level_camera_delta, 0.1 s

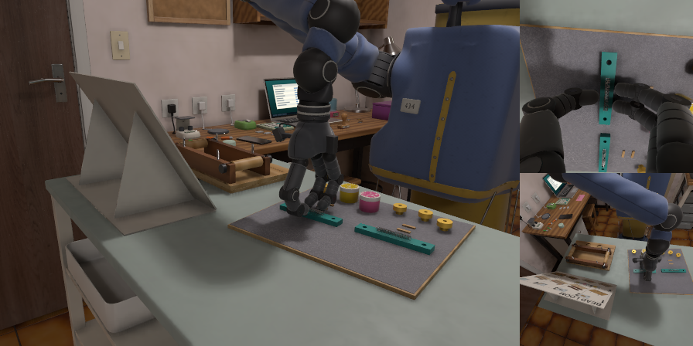R 97 299 737, 0 100 0, 65 0 76, 22, tips 0 -23 158, 15 22 160, -15 22 160. Base. Camera 319, 0 29 96, 100 0 0

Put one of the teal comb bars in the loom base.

R500503500500500500499t500500500i500500500m500499500 B500500500
